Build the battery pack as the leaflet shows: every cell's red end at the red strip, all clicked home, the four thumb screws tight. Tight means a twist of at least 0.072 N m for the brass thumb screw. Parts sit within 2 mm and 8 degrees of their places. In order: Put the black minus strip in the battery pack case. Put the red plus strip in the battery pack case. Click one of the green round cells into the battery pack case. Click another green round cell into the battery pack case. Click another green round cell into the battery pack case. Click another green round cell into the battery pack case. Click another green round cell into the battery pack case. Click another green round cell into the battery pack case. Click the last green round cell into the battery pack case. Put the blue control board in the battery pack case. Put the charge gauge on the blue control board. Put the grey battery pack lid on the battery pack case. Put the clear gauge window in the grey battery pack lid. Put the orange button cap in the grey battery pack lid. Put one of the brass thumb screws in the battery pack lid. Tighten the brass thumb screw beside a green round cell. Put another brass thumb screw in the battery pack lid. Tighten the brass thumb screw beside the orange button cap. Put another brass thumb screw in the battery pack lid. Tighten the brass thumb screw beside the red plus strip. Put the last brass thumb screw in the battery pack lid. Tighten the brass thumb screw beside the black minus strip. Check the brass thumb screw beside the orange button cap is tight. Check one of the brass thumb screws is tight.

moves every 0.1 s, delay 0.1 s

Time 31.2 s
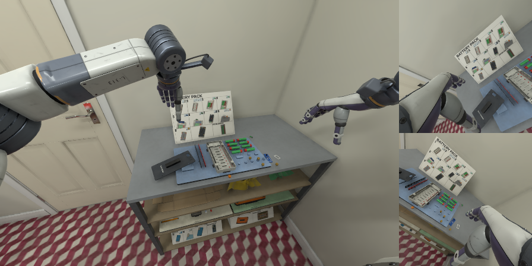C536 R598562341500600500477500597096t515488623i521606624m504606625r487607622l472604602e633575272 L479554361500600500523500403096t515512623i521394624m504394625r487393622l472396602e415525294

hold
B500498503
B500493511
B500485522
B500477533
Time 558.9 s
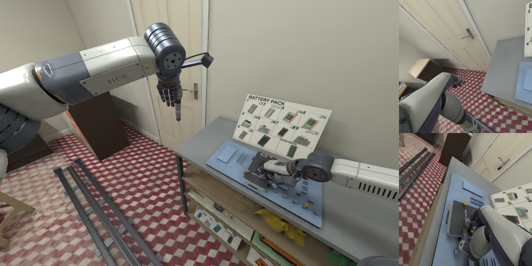C536 R574629338499600499453501588001t517535606i519559608m507544568r490540560l479540555e638553259 L479554361500600500523500403096t515512623i521394624m504394625r487393622l472396602e416525294

R501501500500517500500m500500497r500501497l500500498
R501501501500510500500
Rt506522485m500500497l500501498
hold
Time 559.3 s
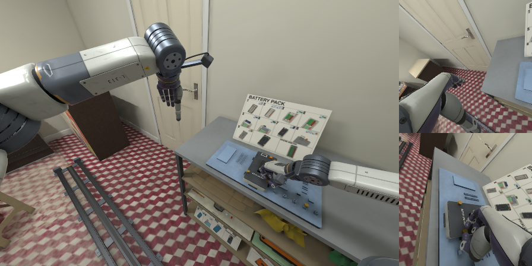C536 R574629338499600499470500595001t515535606i519558608m507544564r491541557l479540552e638553260 L479554361500600500523500403096t515512623i521394624m504394625r487393622l472396602e416525294

Rm500501498r499501499l500501499
R502501501500501499500
R501501500500507499500
R501501500500515500500r500502499l500501499
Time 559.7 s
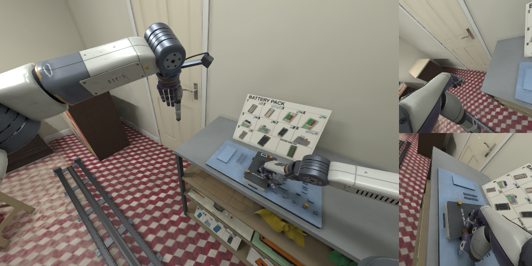C536 R574629338500600499471500596001t515535606i519558608m507545562r490542557l478541551e638554260 L479554361500600500523500403096t515512623i521394624m504394625r487393622l472396602e416525294

R501501500499520500500
R501501500499520500500
R501501500500513500500
R501501500500506500500t509522485
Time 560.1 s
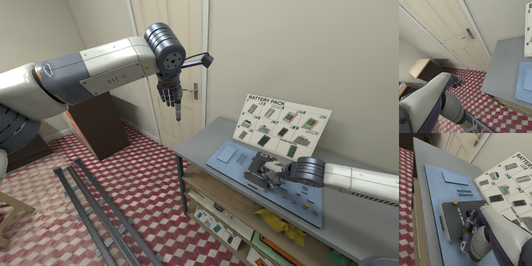C536 R574629338499600499495501600001t513535606i519558608m507545562r490543556l478542551e637555263 L479554361500600500523500403096t515512623i521394624m504394625r487393622l472396602e416525294

hold
hold
hold
Rt505512493i502488493
Rt499500500i500499500
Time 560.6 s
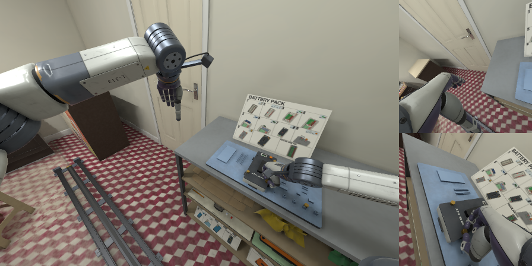C536 R574629338499600499497501600001t514535606i519558608m507545562r490543556l478542551e637555263 L479554361500600500523500403096t515512623i521394624m504394625r487393622l472396602e416525294

Rt499498500i499502500
Rt499495501i499504500
Rt501491500i499509500m500499503r500499502l500499501
Rt502493500i498508500m500499507r500496504l501498505
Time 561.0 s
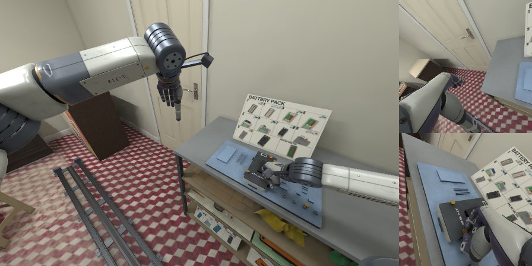C536 R574629338499600499497501600006t513532607i519561608m507545563r490543556l478542551e637555263 L479554361500600500523500403096t515512623i521394624m504394625r487393622l472396602e416525294

Rt503497500i498504500m500499508r500499505l500499504
Rm499500506r500499503l501498504
R499499500m499500505r500501504l501499504
R500497500l501499504
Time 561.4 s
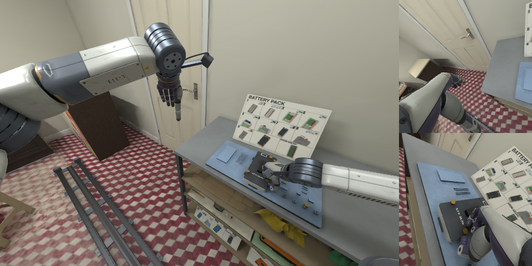C536 R574629338499600499497501600013t516527607i517567608m506544572r490541562l479539556e637555263 L479554361500600500523500403096t515512623i521394624m504394625r487393622l472396602e416525294

R500494500t501500500m500500502r500501503
R500492500r500500502
R500492500l500500501
Rr500499501
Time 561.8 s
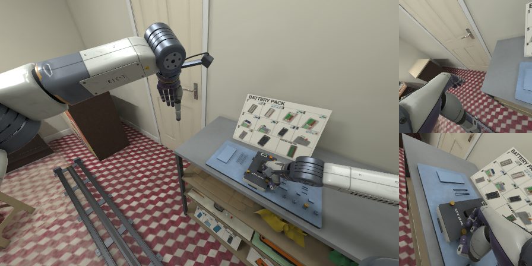C536 R574626338499600499497501600013t517527607i517567608m506543574r490541565l479539559e637555262 L479554361500600500523500403096t515512623i521394624m504394625r487393622l472396602e416525294

Rr500499501
hold
hold
R500499500
R500497500m500500501
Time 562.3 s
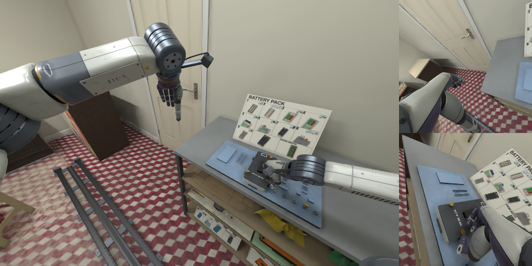C536 R574626338499600499497501600013t517527607i517567608m506543574r490540566l479539560e637555262 L479554361500600500523500403096t515512623i521394624m504394625r487393622l472396602e416525294

R503493498500498500500
R506490495500494500500
R512491490500489500500e504492473
R517493485500484500500
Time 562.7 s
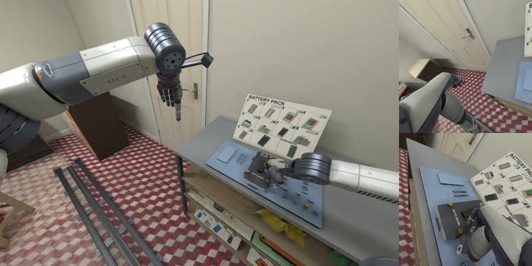C536 R576623336500600499490501599013t517527607i517567608m506543574r490540566l479539560e638552257 L479554361500600500523500403096t515512623i521394624m504394625r487393622l472396602e416525293

R524496480500479500500
R529498477500475500500
R529499478500475500500
R527499480501477500500e494473474
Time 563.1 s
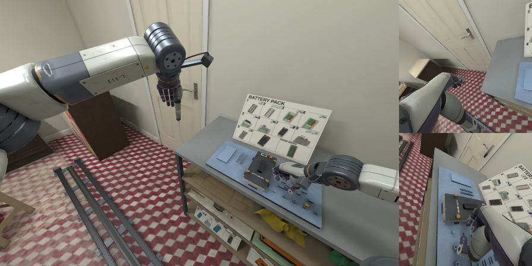C536 R586622328500600499461501592013t517527607i517567608m506543574r490540566l479539560e638544242 L479553361500600500523500403096t515512623i521394624m504394625r487393622l472396602e415525294

R525500481501478500500
R526502480500477500500
R528503479500475500500
R527506479501475501500
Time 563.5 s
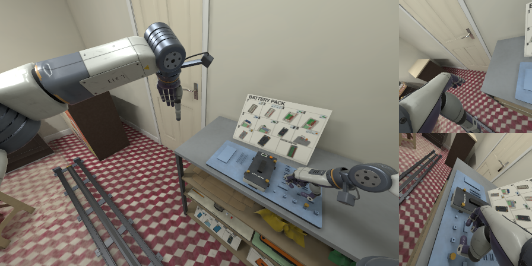C536 R597622320501600500435501576013t517527607i517567608m506543574r490540566l479539560e636541233 L479553361500600500523500403096t515512623i521394624m504394625r487393622l472396602e416525294

R521512482501479501500
R514517487500485500500
R507516493
R503512498500497500500
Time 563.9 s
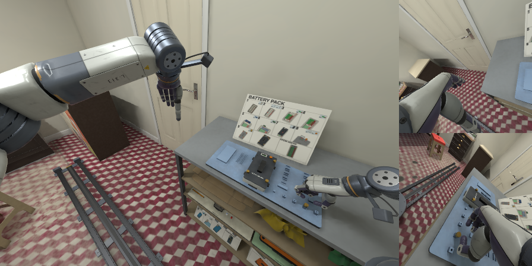C536 R603627315500600501420500560013t517527607i517567608m506543574r490540566l479539560e636545230 L479553361500600500523500403096t515512623i521394624m504394625r487393622l472396602e415525294

R500507500500499500500
hold
hold
hold
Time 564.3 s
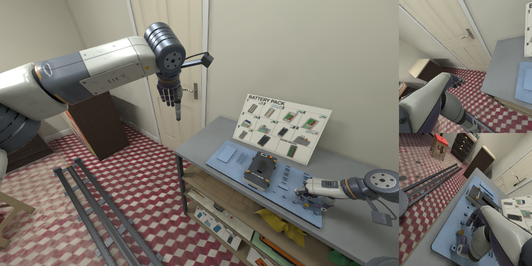C536 R603629315500600501420500560013t517527607i517567608m506543574r490540566l479539560e637546231 L479553361500600500523500403096t515512623i521394624m504394625r487393622l472396602e416525294

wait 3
R501501500
R500503500
R500507501
R500509501
R500509501
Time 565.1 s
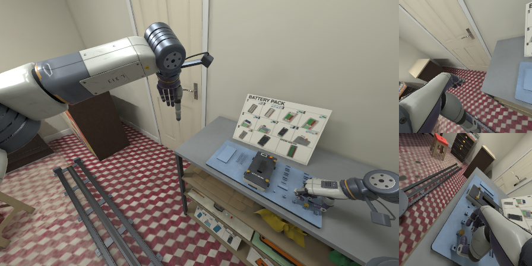C536 R604631315500600500420500560013t517527607i517567608m506543574r490540566l479539560e637546232 L479553361500600500523500403096t515512623i521394624m504394625r487393622l472396602e416525294

R500508501
R499506500
hold
hold
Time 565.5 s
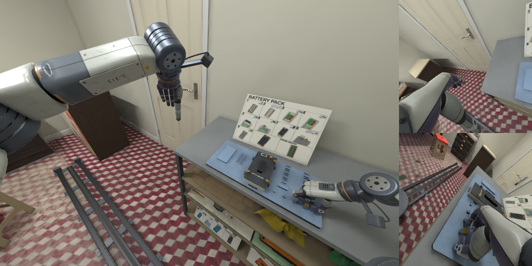C536 R603634315500600501420500560013t517527607i517567608m506543574r490540566l479539560e637547233 L479553361500600500523500403096t515512623i521394624m504394625r487393622l472396602e416525294

hold
Rt500505500i501494500
hold
Ri501494500
Ri500494499
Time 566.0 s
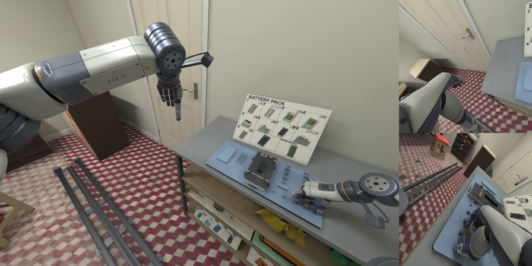C536 R603633315500600501420500560006t517531607i518562608m506543574r490540566l479539560e637547233 L479553361500600500523500403096t515512623i521394624m504394625r487393622l472396602e416525294

Rt500501500i500494500
Rt500502500i500495500
Rt500500499i500499499
Rt501503497i501497497m500500498r500500498l500501498
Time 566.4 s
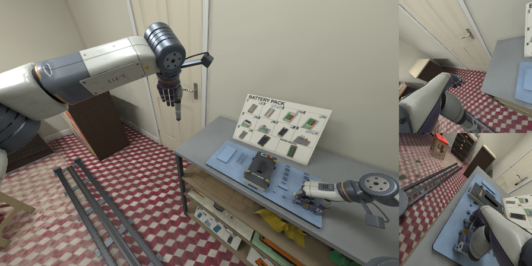C536 R603633315500600501420500560003t517532607i518557609m506543574r490540566l479539560e637547233 L479553361500600500523500403096t515512623i521394624m504394625r487393622l472396602e416525294

Rt501505496i501495496m500500497r500500497l501500497
Rm500500497l501500497
Rt500505498i501493497m500500497r500500497l501501497
Rm500500497r500500497l501500497
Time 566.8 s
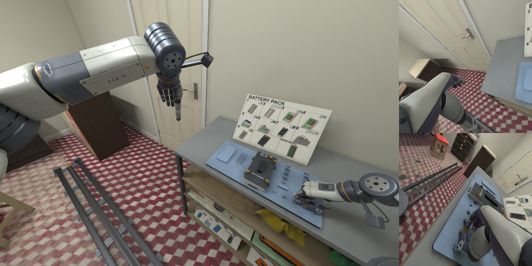C536 R603633315500600501420500560001t518534606i518558608m506543571r490540563l479539557e637547233 L479553361500600500523500403096t515512623i521394624m504394625r487393622l472396602e416525294

Rm500500497r500500497l500500498
Rm500500497r500500497l500500498
hold
Rm500500497r500501497l500501498
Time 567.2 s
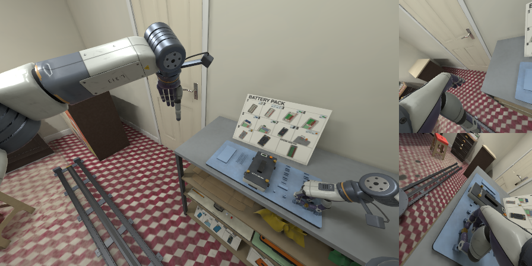C536 R603633315500600501420500560001t518534606i518557608m506543567r490540559l479540553e637547233 L479553361500600500523500403096t515512623i521394624m504394625r487393622l472396602e416525294

R500499500
R500498500m500500497
R500495500m500501498r499501499l500501499
R500492500
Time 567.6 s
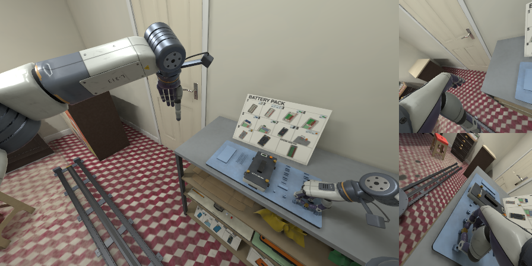C536 R603633315500600501420500560002t518534606i518557608m506544564r490541557l479541552e637547232 L479553361500600500523500403096t515512623i521394624m504394625r487393622l472396602e416525294

R500487500
R500483500m500501499r500502499
R500478502499499500500
R498477505499497500500
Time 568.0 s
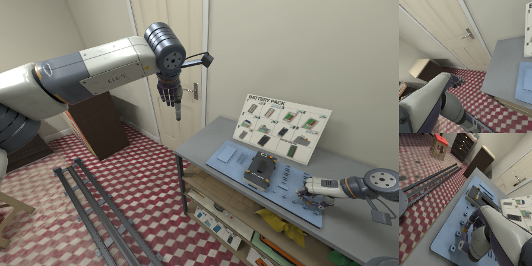C536 R603626316500600500419500559002t518534606i518557608m506545563r490543556l478541551e637545230 L479553361500600500523500403096t515512623i521394624m504394625r487393622l472396602e416525294

R494481515500492500500
R490488526500486500500
R486495538500480500500
R482499546500476500500
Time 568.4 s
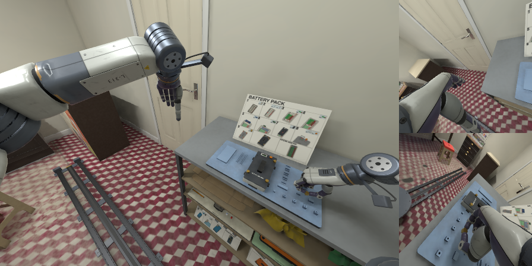C536 R600621324500600500411500545002t518534606i518557608m506545563r490543556l478541551e638548241 L479553361500600500523500403096t515512623i521394624m504394625r487393622l472396602e416525294

R479501552500473500500
R477500556500471500500
R477500557500471500500
R478500558500470500500
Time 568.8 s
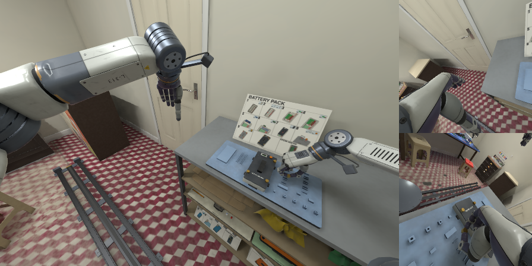C536 R590621348500600500400500504002t518534606i518557608m506545563r490543556l478541551e635558270 L479553361500600500523500403096t515512623i521394624m504394625r487393622l472396602e416525294

R478500557500470499500e465518579
R477500557500470499500e455512578
R477500556500471499500
R479502553500473499500
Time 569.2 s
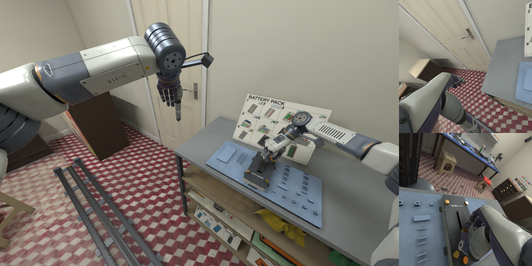C536 R582621370499600500407499464002t518534606i518557608m506545563r490543556l478541551e618563300 L479553361500600500523500403096t515512623i521394624m504394625r487393622l472396602e416525294

R483505543500478499500
R487508532500483499500
R493510518501490499500
R497510509501495499500
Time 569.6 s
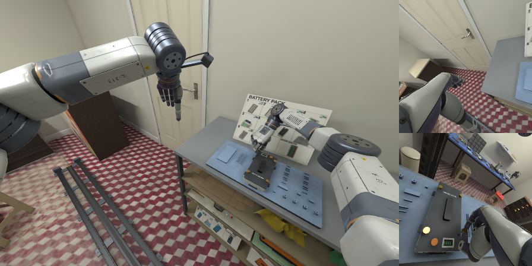C536 R577624381500600500416500446002t518534606i518557608m506545563r490543556l478541551e597566318 L479554361500600500523500403096t515512623i521394624m504394625r487393622l472396602e416525293

R501507503
R501504501500499500500
hold
hold
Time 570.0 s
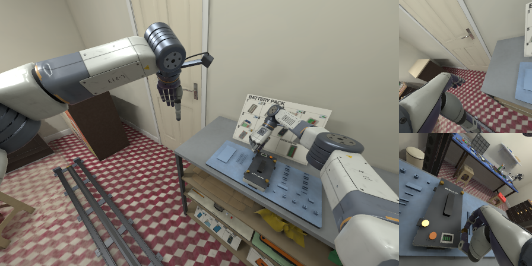C536 R577625382500600500417500445002t518534606i518557608m506545563r490543556l478541551e594567320 L479553361500600500523500403096t515512623i521394624m504394625r487393622l472396602e416525294

Rt499504499i501492496
hold
hold
hold
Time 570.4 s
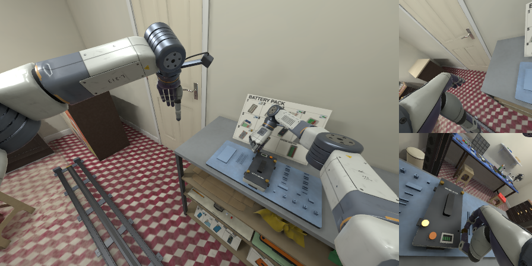C536 R577625382500600500417500445002t517533607i518557608m506545563r490543556l478541551e595567320 L479553361500600500523500403096t515512623i521394624m504394625r487393622l472396602e416525294

R500501499
R501502498499500502500
R502503496498500503500
R502503497498500503500
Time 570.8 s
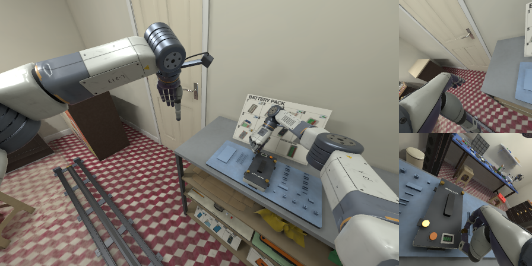C536 R577626381498600499417497445002t517533607i518557608m506545563r490543556l478541551e595568320 L479553361500600500523500403096t515512623i521394624m504394625r487393622l472396602e416525294

R501504497498500502500
R500503499
R500502499
R500501500
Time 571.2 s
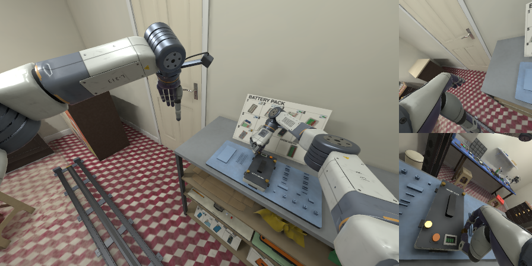C536 R577627380496600497417495445002t517533607i518557608m506545563r490543556l478541551e594569320 L479553361500600500523500403096t515512623i521394624m504394625r487393622l472396602e416525294

hold
hold
R500500501
hold
R499500500
